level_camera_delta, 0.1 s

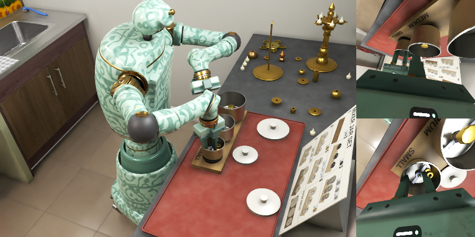R 34 980 1010, 0 100 0, 84 1 54, 34. L 51 911 1152, 18 72 -67, 96 0 27, 0. Base. Camera 1061, -6 63 77, 100 9 0

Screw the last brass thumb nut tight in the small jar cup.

R499502501501441501502 L500500500 B500500500
